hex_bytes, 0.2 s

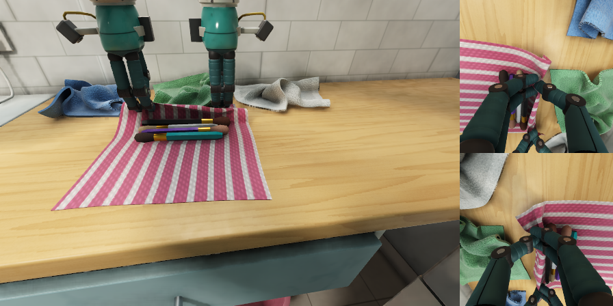R -17 133 370, -1 100 6, 12 6 -99, 0, tips 0 -2 144, 12 -2 146, -12 -1 145. L -158 132 350, 0 100 7, -13 -7 99, 0, tips 0 5 143, 12 -5 144, -12 -5 145. Base. Head -11 35. Camera 1059, 0 57 82, 100 0 0

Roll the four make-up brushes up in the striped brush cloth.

800800800800800800FFF800800800800800800800800800800800800800800800FFF800800800800800800800800800800800800800800
